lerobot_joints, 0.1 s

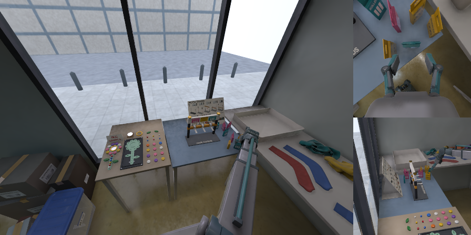R joints 46 87 76 76 6 -59 -12, 559 -506 74, 39 -28 -88, -59 -81 0, 64. Torso joints 619. Base. Camera 40 151 823, 78 -17 -60, -22 -98 0
{"j1.pos": 46.4, "j2.pos": 86.8, "j3.pos": 76.2, "j4.pos": 76.2, "j5.pos": 5.9, "j6.pos": -59.0, "j7.pos": -12.3, "grip.pos": 66, "t1.pos": 618.7, "forward.pos": 0.0, "left.pos": 0.0, "turn_left.pos": 0.0}

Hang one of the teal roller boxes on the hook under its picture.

{"j1.pos": 46.2, "j2.pos": 85.7, "j3.pos": 79.5, "j4.pos": 79.5, "j5.pos": 5.9, "j6.pos": -58.0, "j7.pos": -12.2, "grip.pos": 66, "t1.pos": 618.6, "forward.pos": -0.2, "left.pos": 0.0, "turn_left.pos": 0.0}
